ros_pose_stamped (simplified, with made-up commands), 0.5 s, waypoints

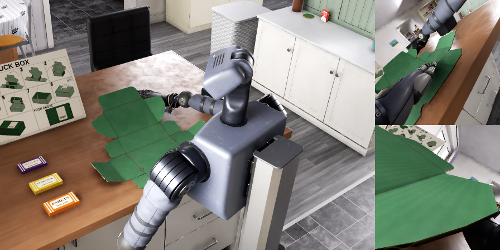R 722 -307 921, 46 16 -87, 85 21 49, 96, tips 122 2 29, 26 143 97, 4 154 102, -17 145 97, -40 123 85. L 336 -122 902, 20 -18 -96, -73 63 -27, 30, tips 55 -104 74, 27 -143 97, 5 -154 101, -17 -144 98, -40 -123 85. Base. Camera -585 974 2129, 52 -63 -57, -74 -67 6
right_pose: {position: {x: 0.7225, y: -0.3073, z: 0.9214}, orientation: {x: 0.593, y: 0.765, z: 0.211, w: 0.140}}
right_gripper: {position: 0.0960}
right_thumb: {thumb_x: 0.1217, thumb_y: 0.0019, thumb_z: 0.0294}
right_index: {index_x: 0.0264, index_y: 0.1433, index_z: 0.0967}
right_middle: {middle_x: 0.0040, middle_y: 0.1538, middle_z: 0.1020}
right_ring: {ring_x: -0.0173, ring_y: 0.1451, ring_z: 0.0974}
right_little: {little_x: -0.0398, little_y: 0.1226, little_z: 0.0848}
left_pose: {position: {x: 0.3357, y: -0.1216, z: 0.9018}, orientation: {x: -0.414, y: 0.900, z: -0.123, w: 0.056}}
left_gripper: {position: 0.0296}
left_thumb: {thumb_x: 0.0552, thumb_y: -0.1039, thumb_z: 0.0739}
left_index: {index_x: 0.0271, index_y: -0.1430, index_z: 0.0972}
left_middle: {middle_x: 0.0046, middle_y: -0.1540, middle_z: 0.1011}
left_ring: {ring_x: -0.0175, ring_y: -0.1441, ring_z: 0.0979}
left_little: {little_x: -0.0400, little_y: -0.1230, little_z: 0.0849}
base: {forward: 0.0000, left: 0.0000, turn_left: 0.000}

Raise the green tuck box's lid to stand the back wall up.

right_pose: {position: {x: 0.7044, y: -0.2544, z: 0.9242}, orientation: {x: 0.466, y: 0.835, z: 0.293, w: 0.027}}
right_thumb: {thumb_x: 0.1230, thumb_y: 0.0060, thumb_z: 0.0250}
right_ring: {ring_x: -0.0172, ring_y: 0.1452, ring_z: 0.0973}
left_pose: {position: {x: 0.3338, y: -0.1193, z: 0.8924}, orientation: {x: -0.416, y: 0.903, z: -0.099, w: 0.045}}
left_gripper: {position: 0.0146}
left_thumb: {thumb_x: 0.0552, thumb_y: -0.1037, thumb_z: 0.0745}
left_index: {index_x: 0.0267, index_y: -0.1401, index_z: 0.1002}
left_middle: {middle_x: 0.0046, middle_y: -0.1420, middle_z: 0.1131}
left_ring: {ring_x: -0.0175, ring_y: -0.1412, ring_z: 0.1019}
left_little: {little_x: -0.0398, little_y: -0.1224, little_z: 0.0854}
base: {forward: -0.0001, left: 0.0000, turn_left: -0.001}
